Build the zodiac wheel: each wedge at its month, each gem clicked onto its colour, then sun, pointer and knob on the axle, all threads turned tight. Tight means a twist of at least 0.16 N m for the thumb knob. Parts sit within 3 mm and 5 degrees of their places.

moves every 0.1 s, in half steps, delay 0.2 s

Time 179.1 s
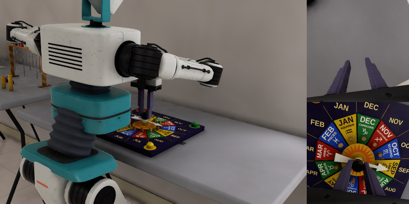C517 R495627611501600499578499437030e552567565 L414619683499600500412499452040e348546647

R500500500500606500500
R500500500500606500500
R500500500500598500511
R500500500500564500500
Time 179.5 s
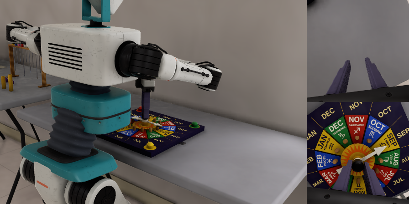C517 R495627612500600499500499400030e551572564 L414619683499600500412499452040e348546647

R500500500500528500500
R500500500500498500500
R500500500500474500500
R500500500500440500500
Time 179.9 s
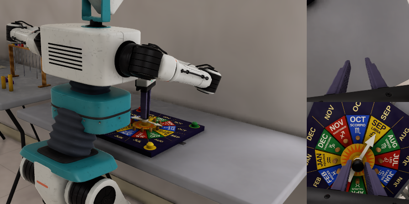C517 R495627611500600499473499404041e551573564 L414619683499600500412499452040e348546647

R500500500500412500500
R502500499500400500500
R500498500500398500500
R500500500501396502500
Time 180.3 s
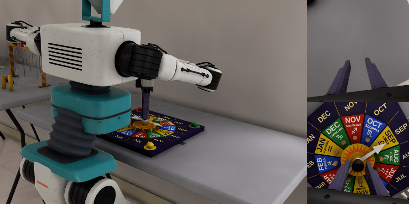C517 R495627611500600499530499405041e552570564 L414619683499600500412499452040e348546647

R500500500501396502500
R500500500500398500500
R500500500500398500500
R500500500500398500500
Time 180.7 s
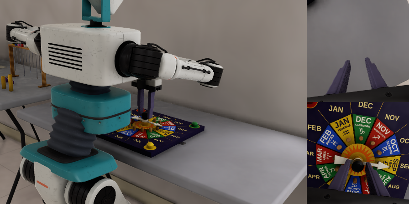C517 R495627611500600499588499453041e553567565 L414619683499600500412499452040e348546647

R500500500500396500500
R500500500500396500500
R500500500501398502500
R500500500501398502500
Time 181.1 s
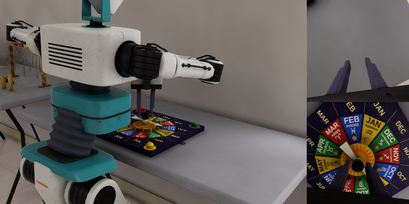C517 R495627612501600500596499528041e553564565 L414619683499600500412499452040e348546647

R500500500500396500500
R500500500500396500500
R500500500500398500500
R500500500500398500500
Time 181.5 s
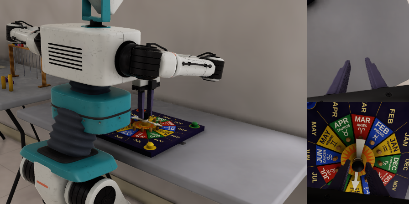C517 R495627612500600500549500587041e554561565 L414619683499600500412499452040e348546647

R500500500500398500500
R501500502500396500500
R501500502500396500500
R500500500500398500500
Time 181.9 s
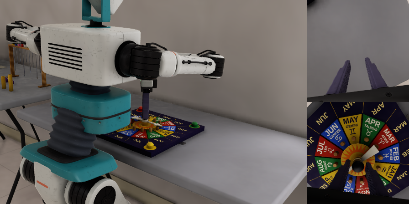C517 R495627612500600500474500597041e554559565 L414619683499600500412499452040e348546647

R499500498500398500500
R500498500500396500500
R500498500500396500500
R500500500500398500500
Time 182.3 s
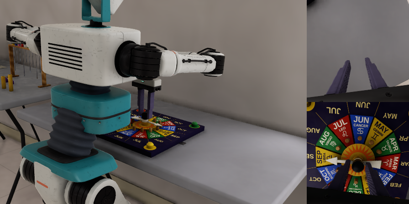C517 R495627612500600500414500551041e554557565 L414619683499600500412499452040e348546647

R500502500500404500460
R500500500500436500500
R500500500500472500500
R500500500500492500500
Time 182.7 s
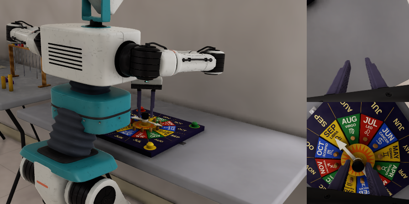C517 R495627612499600500401499489041e554556565 L414619683499600500412499452040e348546647

hold
R500500500
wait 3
R500500500500544500500
R500500500500588500500
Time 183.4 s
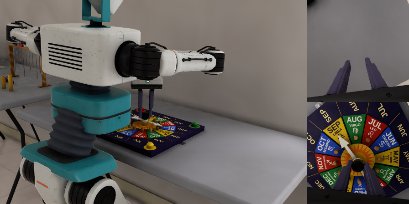C517 R495627612499600500401499485031e554556565 L414619683499600500412499452040e348546647

R500500500500604500500
R500500500500604500500
R500500500500604500500
R500500500500606500500
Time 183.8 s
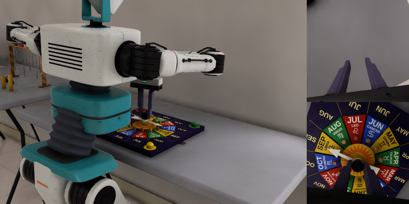C517 R495627612500600500415500553031e554558565 L414619683499600500412499452040e348547647

R500500500500606500500
R500500500500606500500
R500500500500606500500
R500500500500606500500
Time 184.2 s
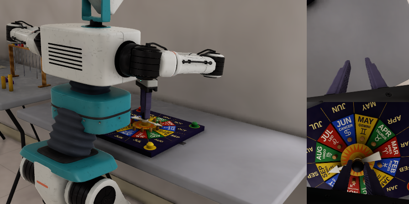C517 R495627612500600501478499598031e554560565 L414619683499600500412499452040e348547647

R500500500500604500500
R500500500500604500500
R500500500500606500500
R500500500500606500500
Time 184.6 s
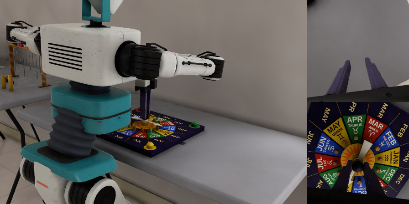C517 R495627612501600501554499584031e554562565 L414619683499600500412499452040e348547647

R500500500500606500500e500502500
R500500500500606500500
R500500500500604500500
R500500500500604500500
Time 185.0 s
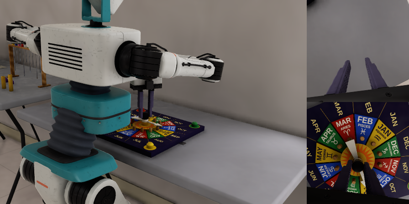C517 R495627612501600500598499521031e553563565 L414619683499600500412499452040e348547647

R500500500500606500500
R500500500500606500500
R500500500500606500500
R500500500500606500500
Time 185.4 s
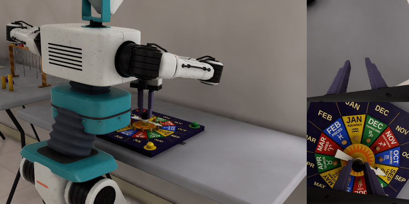C517 R495628612501600500584499445031e553566565 L414619683499600500412499452040e348547647

R500500500500604500500
R500500500500604500500
R500500500500606500500
R500500500500600500510
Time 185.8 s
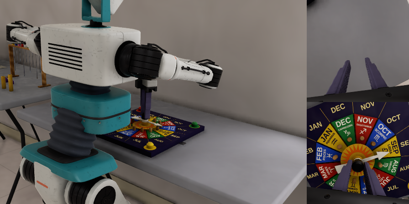C517 R495628612500600499521499402031e552570564 L414619683499600500412499452040e348547647

R500500500500566500500
R500500500500526500500
R500500500500496500500
R500500500500474500500
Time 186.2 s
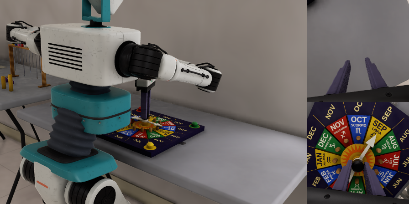C517 R495628612500600499471499404041e551572564 L414619683499600500412499452040e348547647

R500500500500442500500
R500500500500412500500
R500500500500400500500
R500500500500398500500
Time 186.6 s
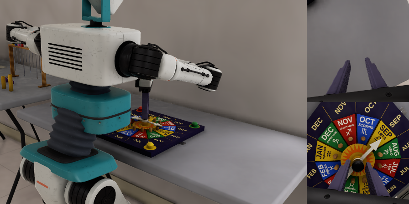C517 R495628612500600499511499401041e552570564 L414619683499600500412499452040e348547647

R500500500501396502500
R500500500501396502500
R500500500500398500500
R500500500500398500500
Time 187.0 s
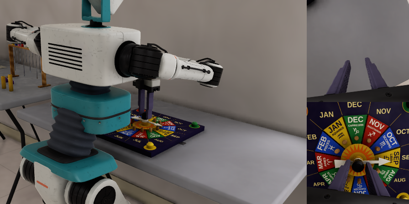C517 R495628612500600500578500437041e553567564 L414619683499600500412499452040e348547647

R500500500500396500500
R500500500500396500500
R500500500500398500500
R500500500500398500500
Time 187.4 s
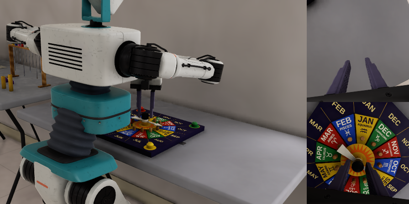C517 R495628612501600500600499509041e553564565 L414619683499600500412499452040e348547647

R500498500500396500500
R500498500500396500500
R500500500500398500500
R500502500500398500500
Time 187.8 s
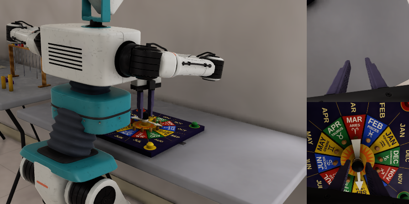C517 R495627612501600500565499576041e553561565 L414619683499600500412499452040e348547647

R500500500500398500500
R500500500500396500500
R500500500500396500500
R500500500500398500500
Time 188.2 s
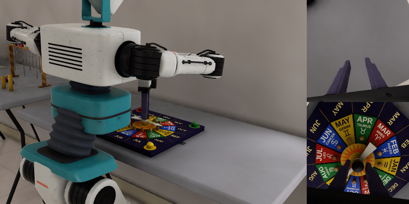C517 R495628612500600501493499600041e554559565 L414619683499600500412499452040e348547647

R500500500500398500500
R500500500500396500500
R500500500500396500500
R500500500500398500500
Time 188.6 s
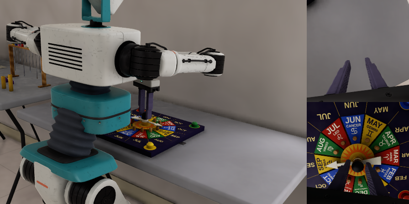C517 R495628612500600501426499567041e554557565 L414619683499600500412499452040e348547647

R500500500500398500500
R500500500500404500460
R500500500500436500500
R500500500500472500500
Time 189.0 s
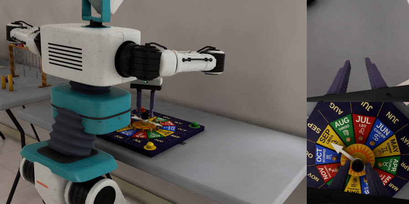C517 R495628612499600500400499498041e554556565 L414619683499600500412499452040e348547647

R500500500500492500500
hold
hold
hold
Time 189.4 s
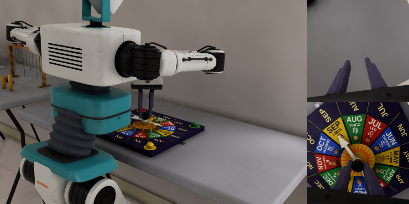C517 R495628612499600500401499485030e554556565 L414619683499600500412499452040e348547647

hold
R500500500500544500500
R500500500500588500500
R500500500499604498500
R500500500499604498500
R500500500500604500500
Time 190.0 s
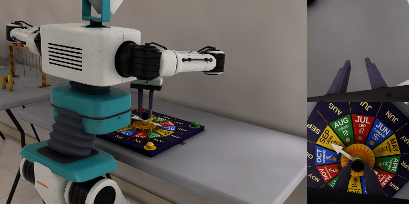C517 R495628612499600500407499536030e554557565 L414619683499600500412499452040e348547647

R500500500500606500500
R500500500500606500500
R500500500500606500500
R500500500498606501500
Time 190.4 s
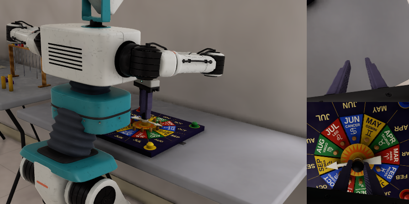C517 R495628612500600501460499591030e554559565 L414619683499600500412499452040e348547647

R500500500498604501500
R500500500500604500500
R500500500500606500500
R500500500498606501500
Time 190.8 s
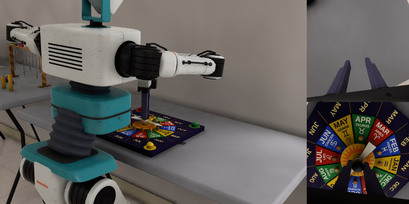C517 R495628612500600501536499593030e554561565 L414619683499600500412499452040e348547647

R500500500498606501500
R500500500498606501500
R500500500498606501500
R500500500498604501500
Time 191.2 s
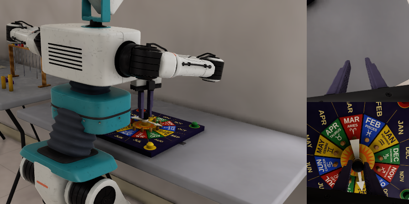C517 R495628612501600500592499540030e553563565 L414619683499600500412499452040e348547647

R500500500498604501500
R500500500498606501500
R500500500500606500500
R500500500500606500500
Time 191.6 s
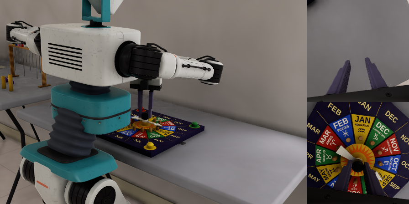C517 R495628612501600499593499463030e553566565 L414619683499600500412499452040e348547647

R500500500501604502500
R500500500500604500500
R500500500500606500500
R500500500500606500500
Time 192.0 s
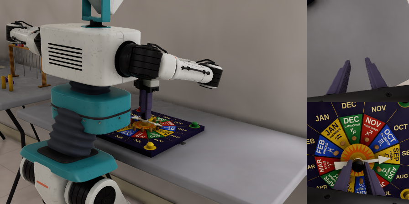C517 R495628612500600499539499408030e552569564 L414619683500600500412499452040e348547647

R500500500500598500511
R500500500500566500500
R500500500500528500500
R500500500500496500500
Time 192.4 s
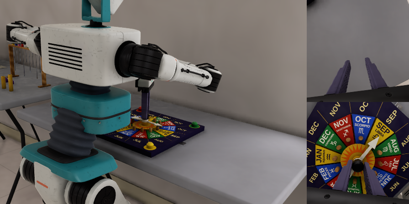C517 R495628612500600499477499403030e551572564 L414619683499600500412499452040e348547647

R500500500500474500500
R500500500500442500500
R500500500500412500500
R500500500500400500500
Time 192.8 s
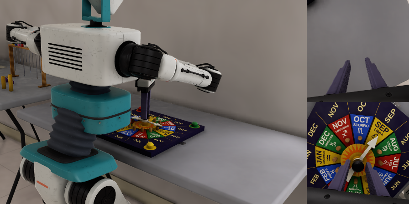C517 R495628612500600499493499400041e551572564 L414619683499600500412499452040e348547647

R500500500501398502500
R500500500501396502500
R500500500500396500500
R500500500500396500500
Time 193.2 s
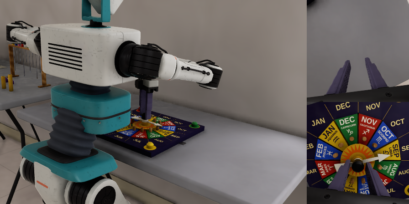C517 R495628612500600500564500423041e552568564 L414619683499600500412499452040e348547647

R500498500500398500500
R500498500500398500500
R500500500500396500500
R500500500501396502500
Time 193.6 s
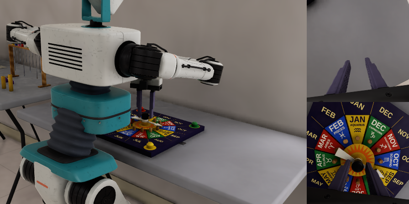C517 R495628612501600499599499489041e553565565 L414619683499600500412499452040e348547647

R500500500501398502500
R500500500500398500500
R500500500500398500500
R500500500500396500500
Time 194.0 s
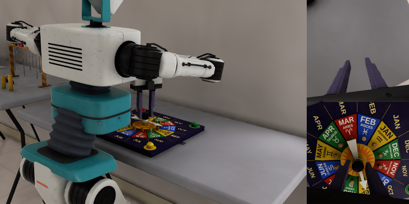C517 R495628612501600500578500562041e553562565 L414619683499600500412499452040e348547647

R500500500500396500500
R500500500500398500500
R500500500500398500500
R500500500500396500500
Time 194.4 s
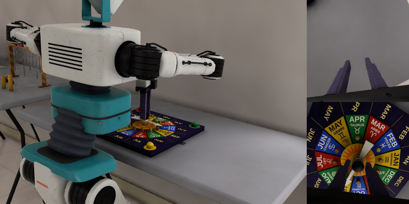C517 R495628612500600500513500599041e554560565 L414619683499600500412499452040e348547647

R500500500500396500500
R500500500500398500500
R500500500500398500500
R500500500500398500500
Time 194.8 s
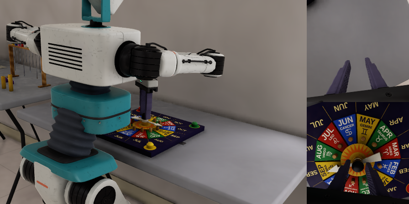C517 R495628612500600501440500580041e554558565 L414619683499600500412499452040e348547647

R500500500500396500500
R500500500500396500500
R500500500500404500460
R500500500500436500500
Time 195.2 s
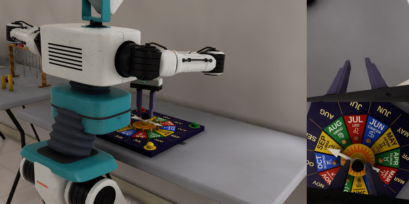C517 R495628611499600500401499515041e554556565 L414619683499600500412499452040e348547647

R500500500500472500500
R500500500500492500500
hold
hold
